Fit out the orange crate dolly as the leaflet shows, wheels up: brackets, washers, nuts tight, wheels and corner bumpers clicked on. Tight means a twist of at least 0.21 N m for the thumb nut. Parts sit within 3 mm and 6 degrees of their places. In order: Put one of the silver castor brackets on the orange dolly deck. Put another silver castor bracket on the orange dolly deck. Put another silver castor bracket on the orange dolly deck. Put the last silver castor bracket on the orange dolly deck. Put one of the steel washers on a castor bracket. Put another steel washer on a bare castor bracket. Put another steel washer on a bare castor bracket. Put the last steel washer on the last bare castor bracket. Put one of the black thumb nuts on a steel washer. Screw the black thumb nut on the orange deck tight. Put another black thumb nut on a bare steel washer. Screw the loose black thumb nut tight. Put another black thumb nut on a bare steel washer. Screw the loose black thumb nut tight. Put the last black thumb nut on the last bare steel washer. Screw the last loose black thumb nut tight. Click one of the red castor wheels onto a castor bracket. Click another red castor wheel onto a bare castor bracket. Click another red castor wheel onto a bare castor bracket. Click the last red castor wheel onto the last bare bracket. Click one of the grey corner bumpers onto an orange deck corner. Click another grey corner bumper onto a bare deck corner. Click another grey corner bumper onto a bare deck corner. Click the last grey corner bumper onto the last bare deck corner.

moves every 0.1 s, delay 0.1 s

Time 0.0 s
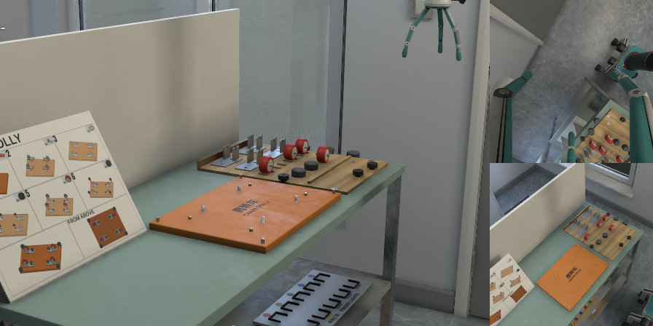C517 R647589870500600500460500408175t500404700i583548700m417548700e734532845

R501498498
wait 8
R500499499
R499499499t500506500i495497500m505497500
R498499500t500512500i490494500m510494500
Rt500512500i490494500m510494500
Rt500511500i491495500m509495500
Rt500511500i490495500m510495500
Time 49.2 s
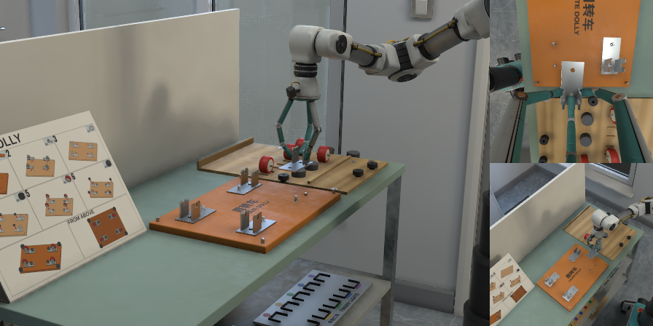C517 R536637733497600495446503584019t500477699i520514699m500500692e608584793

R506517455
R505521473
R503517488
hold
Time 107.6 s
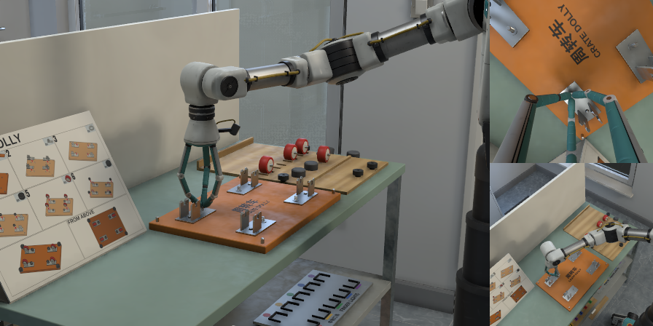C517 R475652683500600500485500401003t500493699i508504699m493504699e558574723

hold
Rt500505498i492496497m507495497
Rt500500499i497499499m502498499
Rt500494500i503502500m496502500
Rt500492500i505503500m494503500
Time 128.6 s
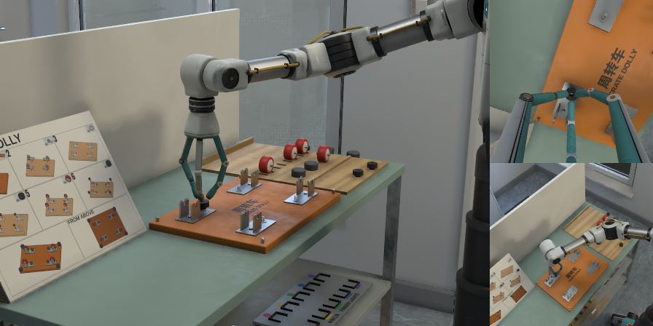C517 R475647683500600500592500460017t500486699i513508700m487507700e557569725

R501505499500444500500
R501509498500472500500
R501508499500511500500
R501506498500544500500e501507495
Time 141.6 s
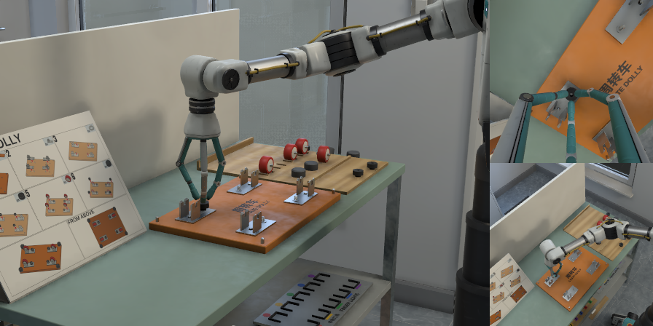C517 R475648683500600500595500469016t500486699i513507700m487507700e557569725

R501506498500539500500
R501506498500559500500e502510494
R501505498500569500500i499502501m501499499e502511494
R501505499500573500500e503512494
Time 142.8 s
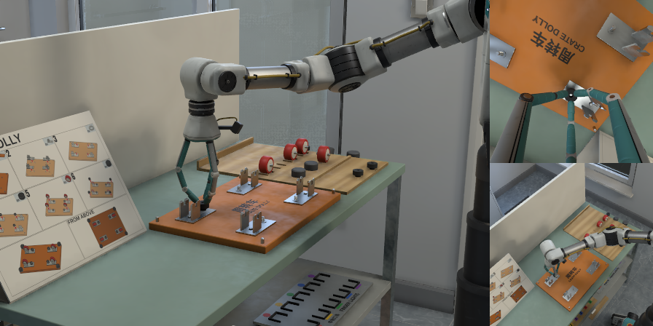C517 R475649683500600499447500415016t500486699i513505699m487507700e559579719

R501505499501575500500i500506502m503500499
R501506499500575500500
R502506499500574499500i500507503
R502505500500574499500i500508503m504500499
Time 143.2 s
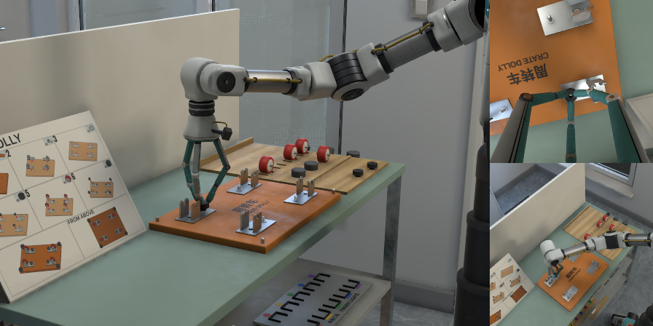C517 R475649683500600500402500480016t500486699i512505699m486507700e561583716

R502505500501571499500t500497500i504510503m502501499
R502500500501552499500t500493500i509512502m498503499
R502496500501531499500i510513502m498503499
R501495500i511513503m497502500
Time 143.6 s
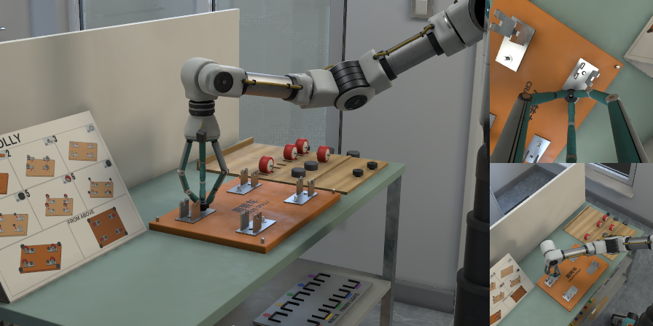C517 R475649683500600499414500551020t500482699i512507699m485509699e562587711

Ri502498499m497501500
Ri498493498
Rm499500500
hold
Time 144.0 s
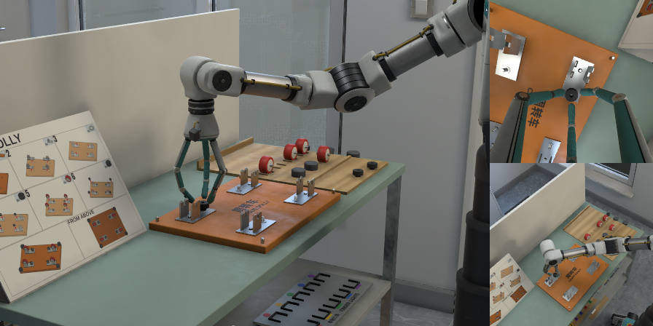C517 R475648683500600500420501561032t500479699i520514700m482511699e562587710

hold
hold
R502504499500500501500t500496500i503501500m497501500
R502510499
R502510499
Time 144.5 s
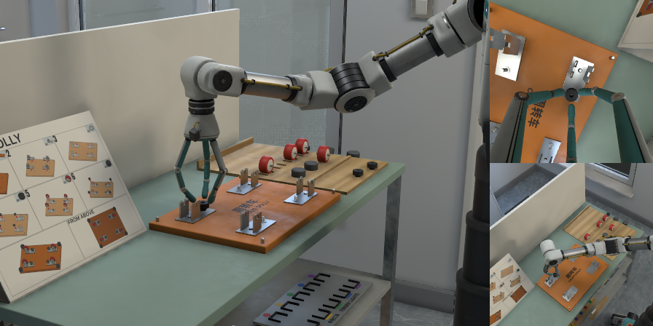C517 R475649683500600500421500561034t500476700i520512699m480512699e562588710

R501506499
Rm499501500
hold
hold
Rt500506500i495497500m504497500
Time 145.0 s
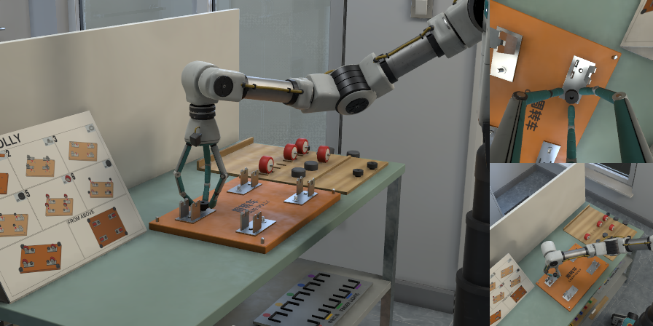C517 R475651683500600500421500561038t500475700i522512699m478513699e563589710

Rt500511500i491495500m509494500
Rt500506500i495497500m505497500
Rt500505498i493496498m506497498
Rt500512495i483490493m516491494
Rt500520492i474485488m526486489
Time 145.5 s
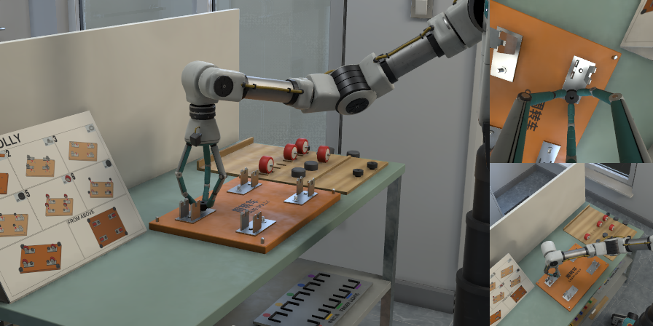C517 R475651683500600500421500561026t500482700i517510700m483510699e563589710

Ri474484488m526486489
hold
R501499499i474484488
R501501499e498496502
R501502499m526488489
hold
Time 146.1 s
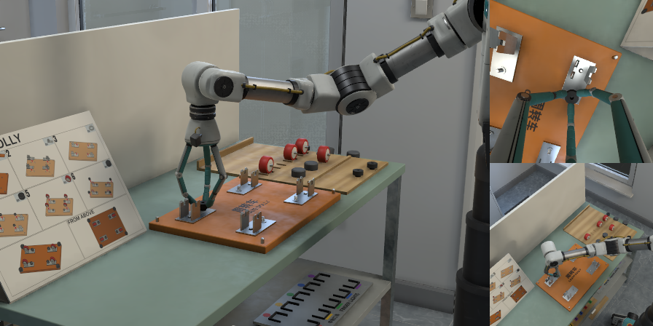C517 R475652683500600500421500561022t500484698i516510699m484508699e563589710

hold
hold
R501501499500510500500
R501501499500519500500
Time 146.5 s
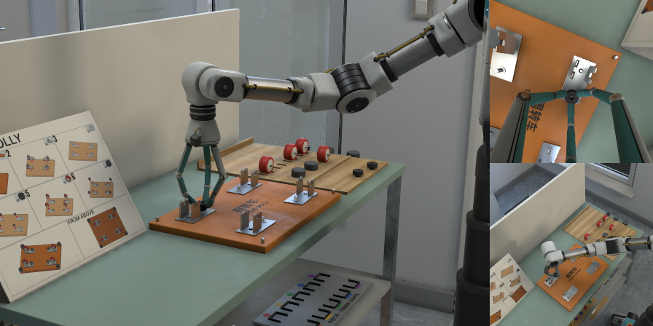C517 R475652683500600500421500561022t500484698i516510699m484508698e563588711

R501501499500527500500
R500501499500530500500
R500501499501531500500
R500501499501531500500i473487488m523486490
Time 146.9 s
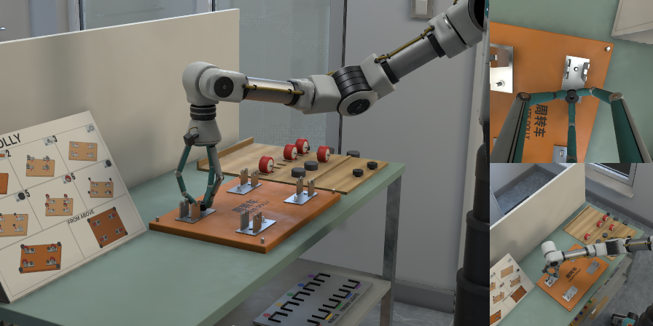C517 R475652683499600499437500578022t500483698i517508699m486509698e563590709

R500501498501532500500
R500501499500532500500
R500501499500532500500i471487488
R500501499500532500500
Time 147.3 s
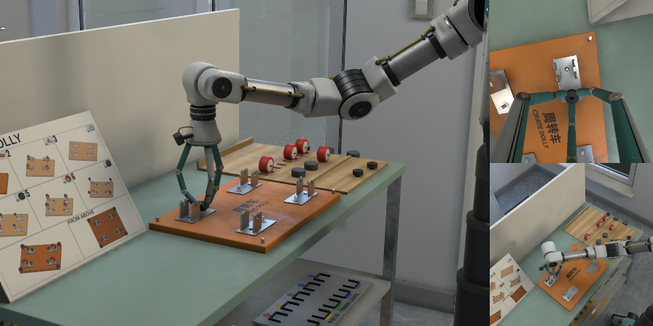C517 R475652683499600500471500596022t500483698i517508699m486510698e564592705

R500501499500532500500e499502492
R500501499500532500500i471489489m522484490
R500501500501532500500
R500501500501531500500m520483490
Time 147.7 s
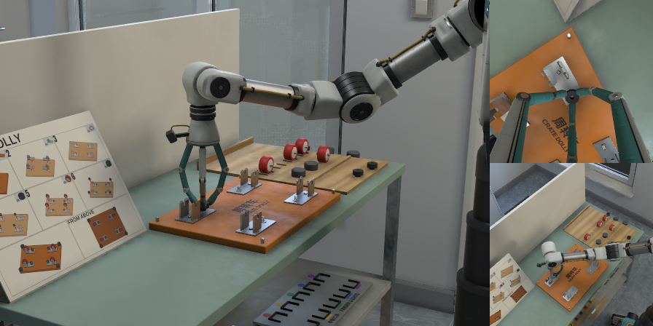C517 R475652683500600500500500600022t500483698i518507699m486510698e564592703

R500501500500526500500
R500501500500520500500i470491488m520482490
R500501500500515500500
R500501500501513500500i468492488m518481491
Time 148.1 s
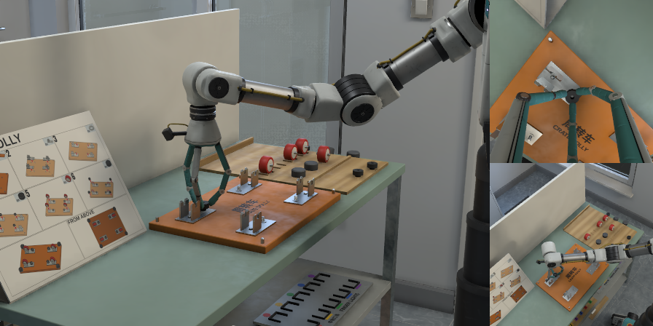C517 R475652683500600500528500596022t500483698i518507699m487511698e565593700

R500501500501512500500
R500501501500512500500t501518494i468493488m518480491
R500501501500512500500
R500501501500512500500t501518494i467494488m517479490
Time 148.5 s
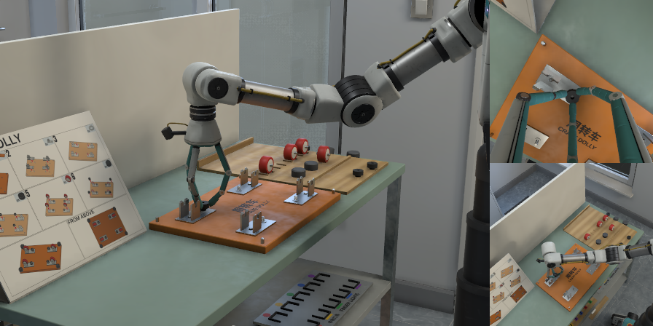C517 R475652683500600500540500592022t500484698i518507699m487511698e565594698

R500501501500512499500
R501501501500512499500
R500499499500497500500t501518494i466495488m516478491
hold
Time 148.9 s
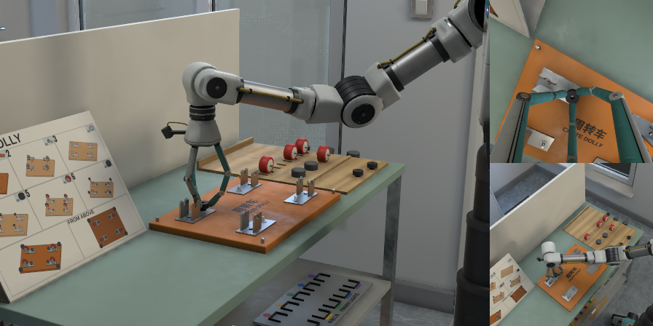C517 R475652682500600500550500586022t500483698i518507699m487510698e565594697

hold
hold
Rt501517494m518480490
R501499499500498500500t501509497i482495494m510489495
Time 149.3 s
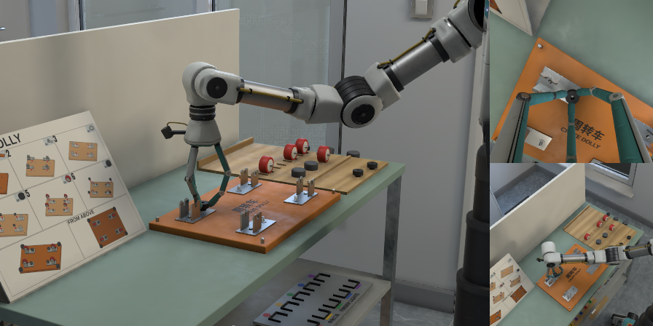C517 R475652682500600500545500589022t500484698i517508699m485508698e565594698

R501499499500492500500t500501500i498499500m501499500
R501499499500489500500t500499500i501500500m499501500
R501500500500491500500t500498500i501501500m499501500
R501495500t500498500i501501500m499501500
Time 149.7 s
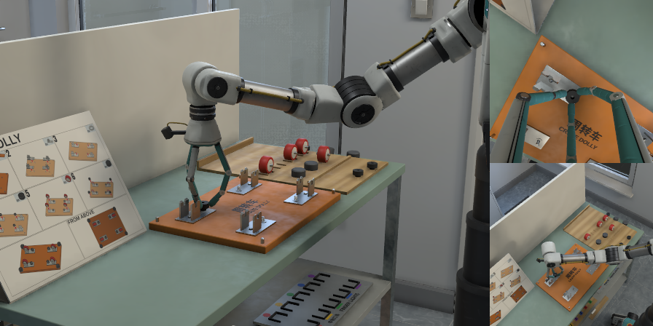C517 R475652683500600500537500593026t500482698i520509699m484509698e565594698

R503484501t500498500i501501500m498501500
R510475506t500495500i503503500m496503500
R525475517t500494500i503503500m495503500e514514520
R540482529t500495501i503503500m496503501e526526529
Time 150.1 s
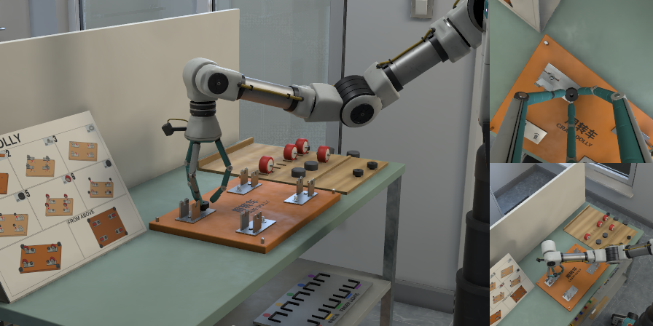C517 R476647684499600500535500594034t500477698i522511699m481511698e566595701

R551489539500501500500t500497501m497501501e536530544
R557494544m498501501e541523564
R560497546e544513578
R561499546501501499500e547505580
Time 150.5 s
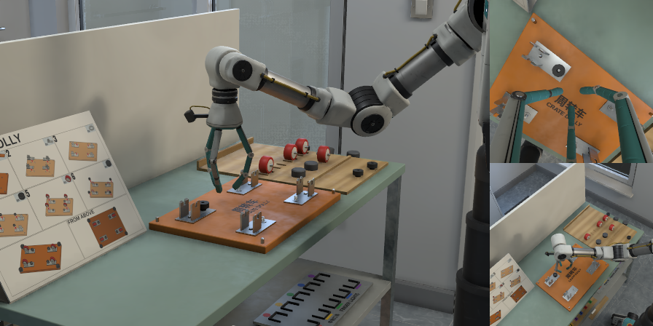C517 R489644694499600500535501594041t500473699i524513699m477513699e575603712

R562500545e549501573
R561499544500501499500e551498565
R560499544e554491566
R560499544500501499500e556484566
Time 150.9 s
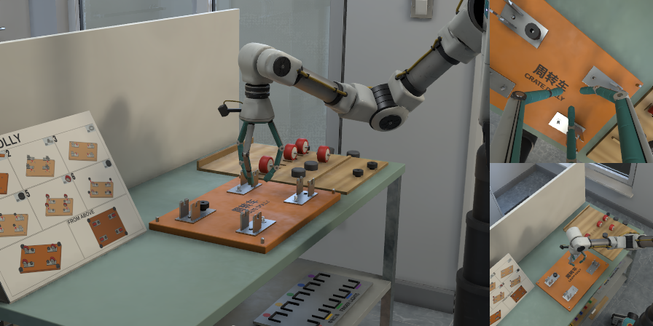C517 R508644710498600501536500593041t500473699i524513699m477513699e590605737

R561499545500501499500e559484559
R561498545e562485549
R560498544499501499500e564486541
R560498544500501499500e566483538
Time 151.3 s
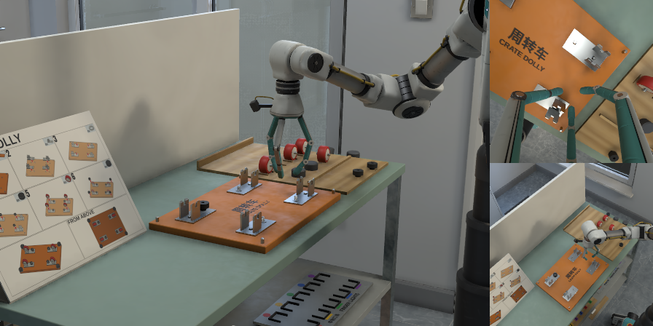C517 R527644725499600500537500593041t500473699i524513699m477513699e609601756

R560498545500502499500e568478536
R560498545e570471534
R560498545
R559498545500501499500
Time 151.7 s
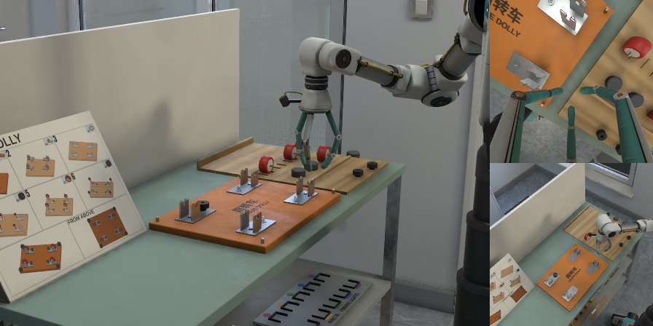C517 R546644741499600500539501592041t500473699i524513699m477513699e631595769

R558498544
R556499543
R552501540e562453513
R546504534e553471501
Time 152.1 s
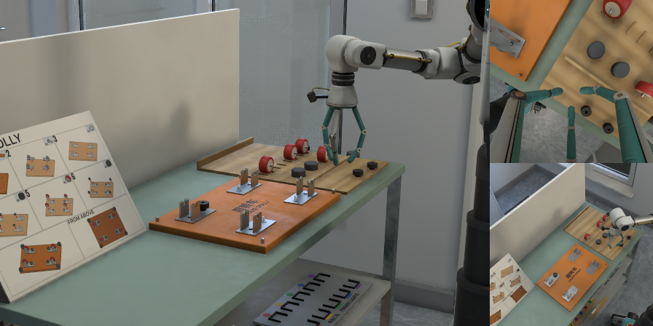C517 R564644756499600500540501592041t500473699i524513699m477513699e653580778

R533512524e538490494
R520516514501501499500e523500493
R510513506
R504507502
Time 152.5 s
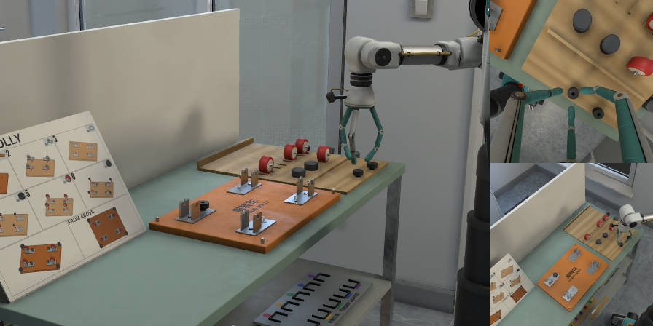C517 R576647765499600499540501592041t500473699i524513699m477514699e667573778

hold
hold
hold
hold
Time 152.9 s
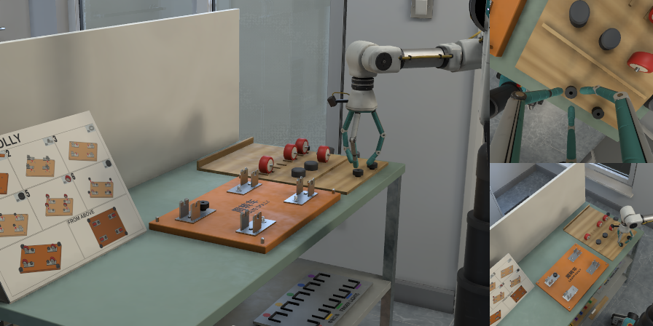C517 R577650766500600500541500591041t500473699i524513699m477514699e668574778

hold
Re502496502
Re500482508
Re498469513
Re496460516
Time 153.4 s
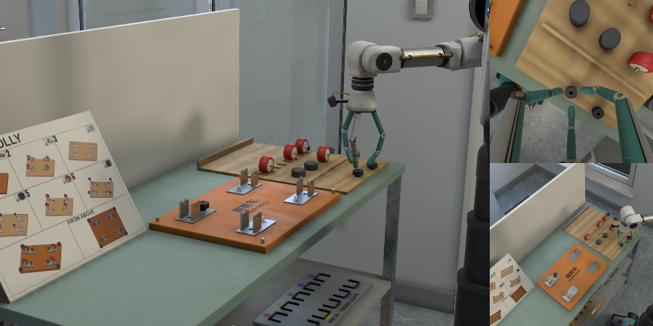C517 R577650766500600500541500591041t500473699i524513699m477513699e668572778

Re493457516
Re492457515
hold
hold
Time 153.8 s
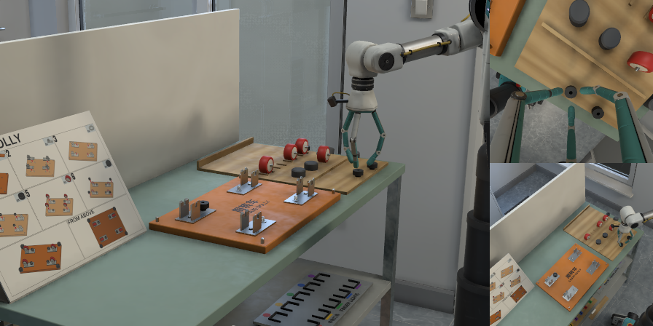C517 R577650766500600500541500591041t500473699i524513699m477513699e665559784

hold
hold
hold
R499505498500499500500
R498511497
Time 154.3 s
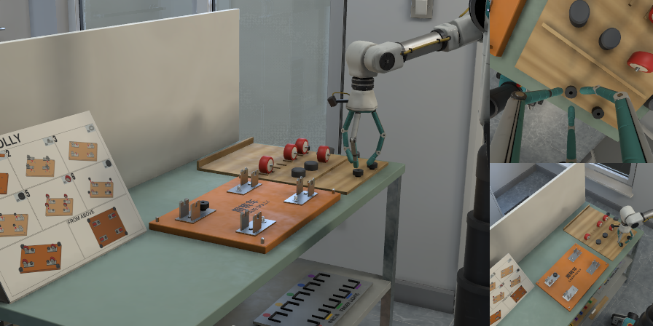C517 R577649766500600500541500591041t500473699i524513699m477514699e664555785

R498515498
R498515498e498507499
R499511498e499505499
Rt500502500i498499500m502499500e500501500
